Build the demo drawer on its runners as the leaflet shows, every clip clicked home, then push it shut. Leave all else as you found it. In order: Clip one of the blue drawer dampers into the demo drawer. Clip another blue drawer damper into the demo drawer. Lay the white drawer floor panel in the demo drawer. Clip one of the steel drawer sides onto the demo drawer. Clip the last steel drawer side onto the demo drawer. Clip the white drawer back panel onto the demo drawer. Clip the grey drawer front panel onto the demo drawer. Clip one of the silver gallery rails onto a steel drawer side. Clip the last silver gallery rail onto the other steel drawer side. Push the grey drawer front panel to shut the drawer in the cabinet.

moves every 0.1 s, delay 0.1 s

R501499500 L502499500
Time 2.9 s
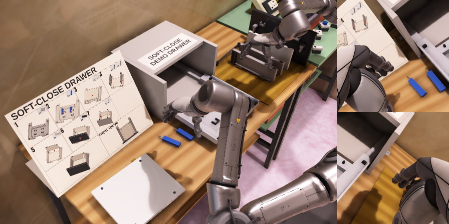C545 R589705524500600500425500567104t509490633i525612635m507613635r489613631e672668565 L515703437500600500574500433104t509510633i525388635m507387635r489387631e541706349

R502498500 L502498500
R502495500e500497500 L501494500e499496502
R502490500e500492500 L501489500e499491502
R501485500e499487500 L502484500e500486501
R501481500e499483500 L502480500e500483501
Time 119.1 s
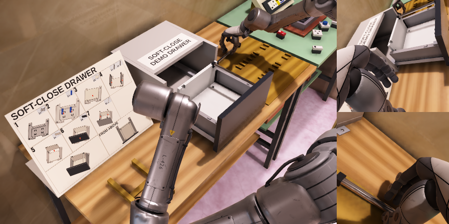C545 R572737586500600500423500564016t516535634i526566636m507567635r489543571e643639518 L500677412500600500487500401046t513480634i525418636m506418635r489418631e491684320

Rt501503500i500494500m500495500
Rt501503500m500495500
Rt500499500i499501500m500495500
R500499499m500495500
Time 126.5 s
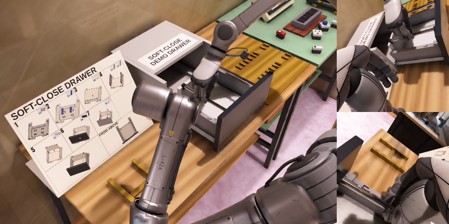C545 R533702469501600500431501428006t516538634i526560635m507561635r489546560e619609512 L500677411500600500487500401046t513480634i525418636m506418635r489418631e491684320

Rt502520492
Rt502520492
Rt502521493
Rt502519494i498489496m499493497
R502501500t501508498i499495499m500497499
R502499500t500500499i499500500m501500500
Ri500501500m500501500
Rt500500499
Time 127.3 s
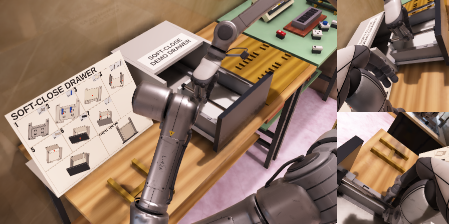C545 R533702469501600501431501428008t516536634i526560636m507561635r489546560e619609512 L500677411500600500487500401046t513480634i525418636m506418635r489418631e492684320

Rt500499500i500501500m500501500
Rt500498500i500502499m500502499
R501497500t500497500i500503499m500503499
R501495500t500499500m500503500
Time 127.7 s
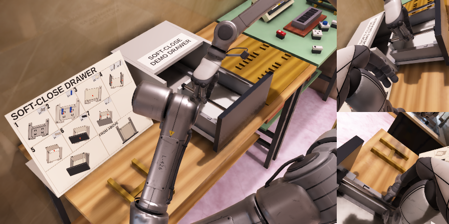C545 R533702469501600501431501428013t516534633i526563635m507564635r489546560e619609512 L500677411500600500487500401046t513480634i525418636m506418635r489418631e491684320

R501493499i500503500r500499502
R501493499i500503501m500502501r500499505
R501493499t500501501r500497507
R501493499t500499501m500499500r500498509
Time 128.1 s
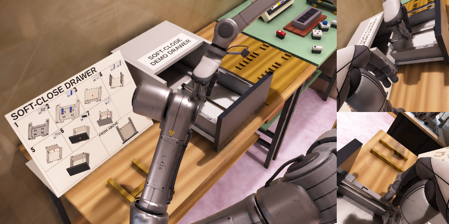C545 R533700469501600501431501428017t516534634i526567635m507567635r489545564e620608512 L500677411500600500487500401046t513480634i525418636m506418635r489418631e491684320

R501494500500499501500t500502501i500496500m500495500
R502496502499498501500t501505500i500494500m500495500
R502498502499498501500t501506500i500494500m500495500
Rt501506500i500494500m500495500
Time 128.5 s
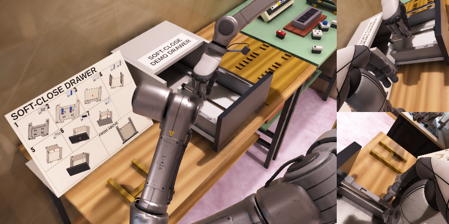C545 R534698469500600500432500426009t516537634i526563636m507562636r489543571e621607512 L500677411500600500487500401046t513480634i525418636m506418635r489418631e491684320

R501498500t501505500i500494500m500495500
Rt501505500i500494500m500495500
R501500500t501505500
R501503500t500504499i499496499m500498499
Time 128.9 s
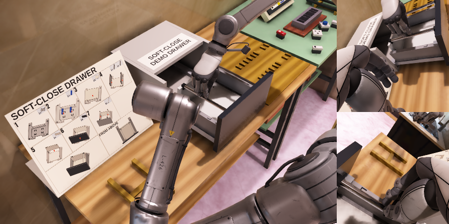C545 R534698469500600500433500426000t517543635i526556636m507556636r489543571e621608512 L500677411500600500487500401046t513480634i525418636m506418635r489418631e492684320

R501505499t501507498i498496498m500496498r500500498
R501506499t501508497i498496498r500500497
R502507500t500504499i499498499m500498500r500500497
R502509501t500505499r500500497
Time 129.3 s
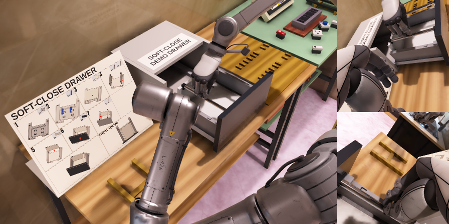C545 R533699469499600500433499426000t518545634i525555636m507553633r489543569e621609512 L500677411500600501487501401046t513480634i525418636m506418635r489418631e491684320

R503511501t501510497i499494498m499497500r500500497
R503513502t501514495i498492497m499496499r500500497
R503514502t501513495i498494497m500497499r500501497
R503516503t501513495i498492498m500496500r500501497
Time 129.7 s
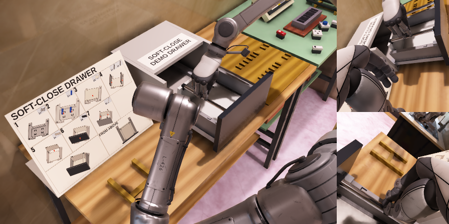C545 R533700469499600500433499426000t518545634i525554635m506552633r489544565e620609512 L500677411500600501487501401046t513480634i525418636m506418635r489418631e492684320

R503518503t501507497i499495498m500498501r500501498
R504520503
R504521503t501508498i499495499m500499502r500500501
R500501502500500500500
